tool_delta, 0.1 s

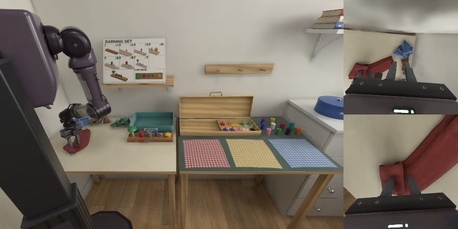R -657 657 823, -5 100 -8, 46 10 88, 38. L -802 423 926, 2 87 50, 2 -50 87, 22. Base. Camera 1482, -1 48 88, 100 2 0

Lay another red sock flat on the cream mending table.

R499496486495500498499 L500500500 B500500500
